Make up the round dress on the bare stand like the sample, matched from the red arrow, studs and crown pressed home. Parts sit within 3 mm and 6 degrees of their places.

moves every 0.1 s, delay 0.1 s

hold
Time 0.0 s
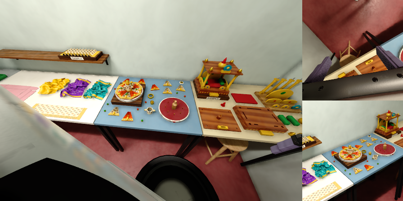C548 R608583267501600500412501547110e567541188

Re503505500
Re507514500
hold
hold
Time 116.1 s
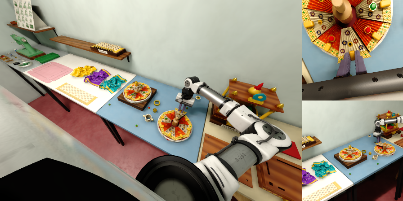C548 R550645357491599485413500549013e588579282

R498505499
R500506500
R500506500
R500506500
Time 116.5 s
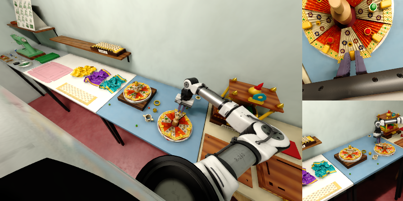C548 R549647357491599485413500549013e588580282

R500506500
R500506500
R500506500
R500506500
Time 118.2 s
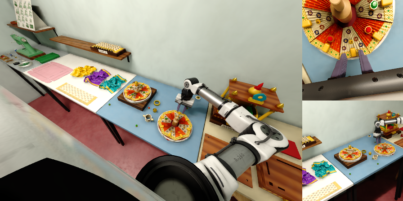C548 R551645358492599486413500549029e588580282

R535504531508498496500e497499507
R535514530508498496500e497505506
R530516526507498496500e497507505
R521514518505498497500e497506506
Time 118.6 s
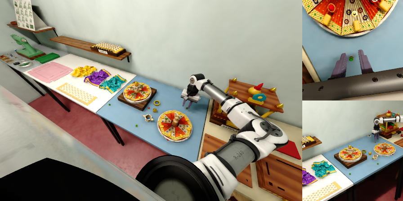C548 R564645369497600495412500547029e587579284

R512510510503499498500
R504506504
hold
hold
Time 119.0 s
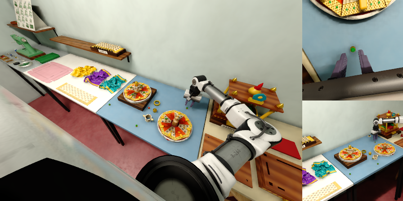C548 R570649374500600500411500546029e586581286

R500501500500499500500
R500504500500495500500
R500508501500492500500
R500515501500492500500
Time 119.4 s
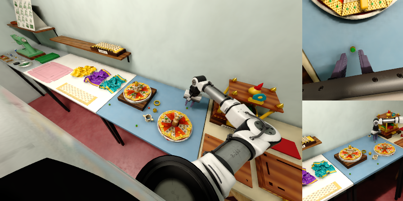C548 R570651374500600500409500541029e586582286

R500521500500494500500
R500518500
R500512500
R500505500
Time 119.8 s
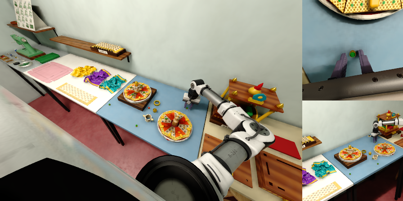C548 R570657375500600500406500535029e585585287

hold
R500500500
hold
R500500500500500500471
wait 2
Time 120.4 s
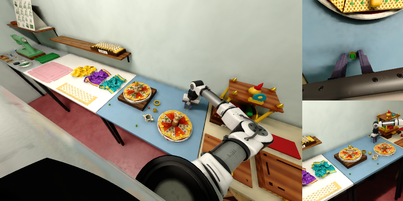C548 R570659375500600500406500535029e585586287

hold
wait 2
R500499500
R499493499
R496486496500502500500
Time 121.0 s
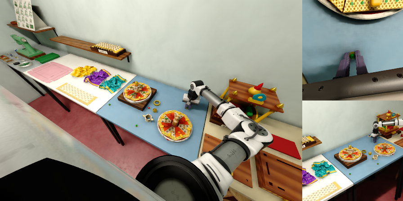C548 R570659375500600500406500535015e585586287

R487478486500506500500e507486489
R476473476500511500500e510482482
R467473468500514500500e510484480
R463477463499517501500
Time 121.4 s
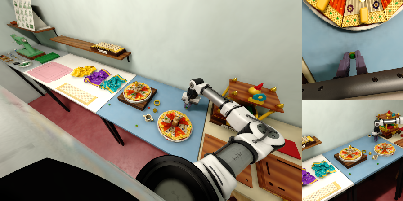C548 R564650369501600501410500543015e588581282

R463485462499517501500
R466494466499515501500
R476504477499510501500e503502491
R487510488499506501500
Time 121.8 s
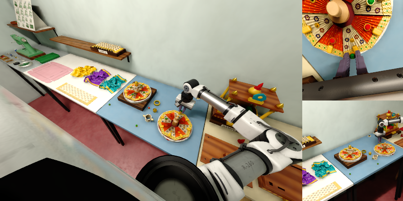C548 R550643354500600501422500563015e591579274

R496508496
R499504499
hold
hold
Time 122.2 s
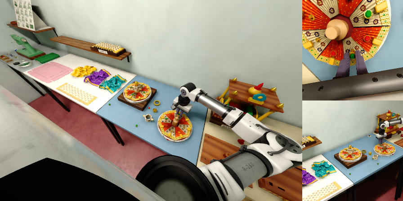C548 R546646351500600500426500567015e591580273

R500504501
R500508501
R500511500
R500511500
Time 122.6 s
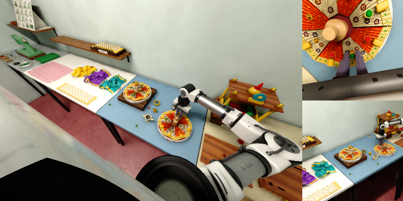C548 R546649351500600500425500567015e591581273

R501511500
R500512500
R500512500
R500513500
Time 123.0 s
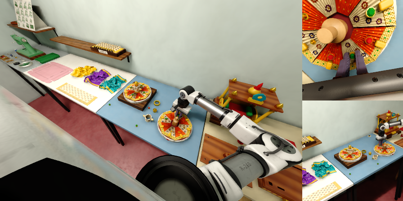C547 R547651352500600500425500567015e591583274

R500508499
R500501499
R500500499e500495501
Re500496501
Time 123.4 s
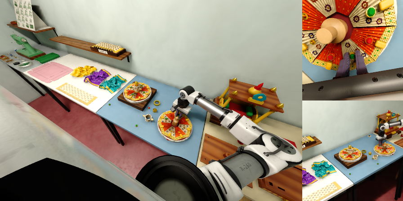C548 R546651351500600500425500567015e591582273

hold
hold
R500500499500500500514
hold
hold
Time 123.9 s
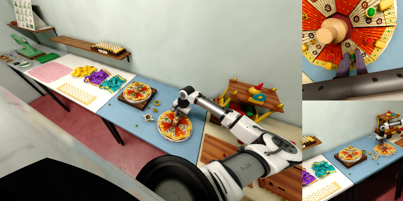C548 R546651351500600501426499567015e591582273

hold
R500498501
R500492501
R498485501
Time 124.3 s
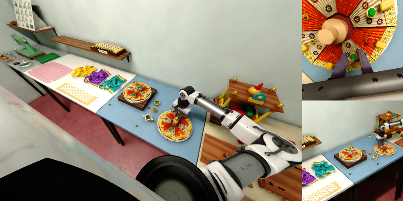C548 R546651351500600500426500567029e591582273

R487478501
R472475502500499500500
R455483502500497499500e491490526
R441494500499497499500e485495537
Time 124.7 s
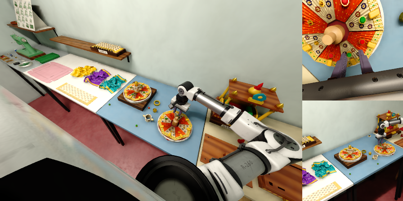C548 R541643352500600501425499566029e590579276

R435502496499497500500e482501539
R435505493500497501500e479507538
R436505489500497501500e476506538
R436507485500497500500e474507538
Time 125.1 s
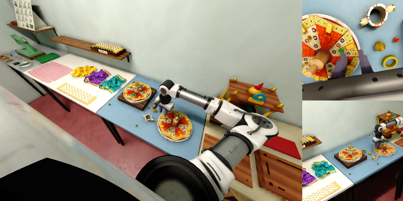C548 R515642351500600500422500563029e583579292

R438508482500497500500e471508537
R440509479500497500500e470508535
R445510477500497501500e469510531
R452510477500497501500e469511527
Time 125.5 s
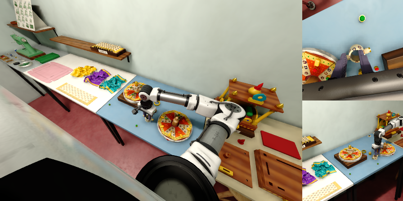C548 R488645343501600500420500559029e570581308

R467509483e476507519
R480507489500499500500
R491504495
hold
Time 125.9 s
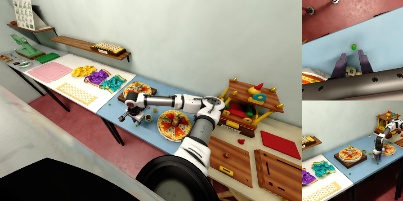C548 R472649336501600500418500557029e560585317

hold
hold
hold
R500505502500499500500
R500512503500498500500
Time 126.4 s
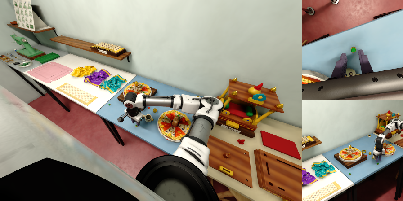C548 R472649335500600500418500557029e560585317

R500517502500498500500
R500519501
R500516500
R500510500
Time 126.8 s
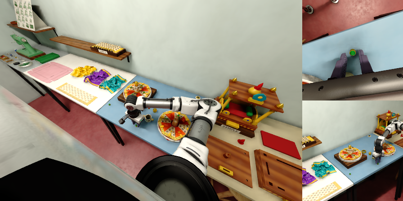C548 R472657336500600500417500555029e559589317

R500504500
hold
hold
hold
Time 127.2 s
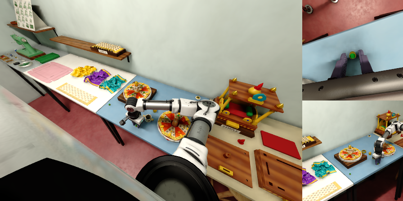C548 R472659336500600500417500555029e559590317

R500500500500500500471
hold
hold
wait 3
R500497500
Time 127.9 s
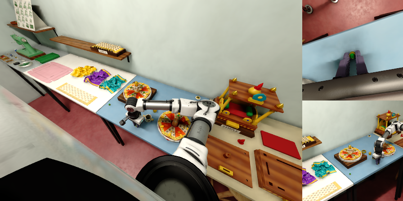C548 R472659336500600500417500555015e559590317

R502491500
R511484498500501500500
R525479494500502500500e524486483
R540478490499503500500e535484471
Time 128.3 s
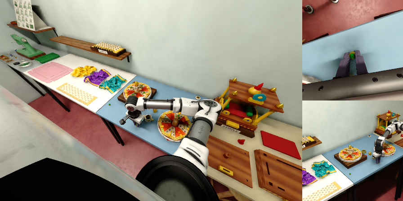C548 R473655336500600500417500556015e561588315

R550480488499504500500e541485460
R555485487500504500500e543486451
R557489487500504500500e542487444
R558491487500504500500e535489441
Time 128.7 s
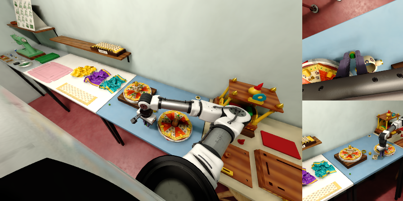C548 R496646331500600501420499560015e582580293

R558494487499505500500e530490439
R556497487499504500500e524493439
R550501488500504500500e517493445
R539504491500503499500e510495460
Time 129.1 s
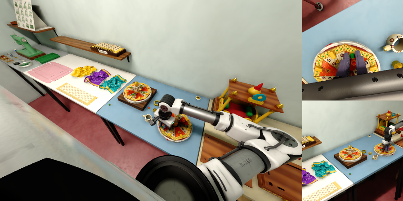C548 R518644326499600500424500565015e592578273

R524507495500502499500
R512506498
hold
hold
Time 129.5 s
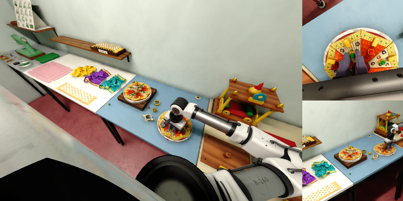C548 R530646323500600500426500567015e595577260

R500500500
hold
R501502500
R501505501
R501508501
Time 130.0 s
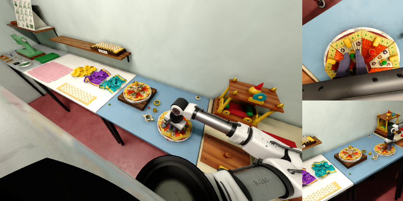C548 R530646323500600500426500567015e595577260

R500510500
R500511500
R500511500
R500511500
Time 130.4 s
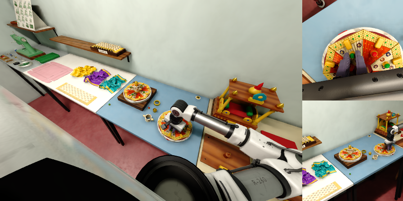C548 R531650323500600500426500567015e595579260

R500513500
R500511500
R500503500
R500498500
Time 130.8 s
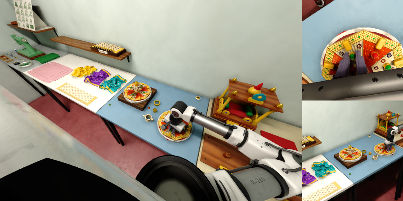C548 R531652324500600501426500567015e595581261

hold
hold
R500500500
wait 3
R500500500500500500514
hold
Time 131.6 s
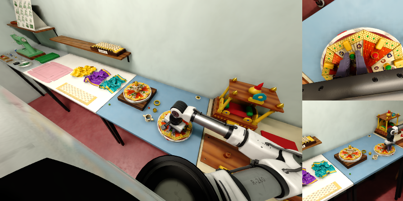C548 R531651323500600500426500567015e594580260

hold
hold
R500499500
R500494500
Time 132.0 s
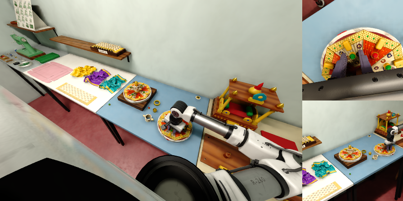C548 R531651323500600500426500567029e594580260

R499488500
R492480504500497500500
R482475510500494500500
R467481518500490500500
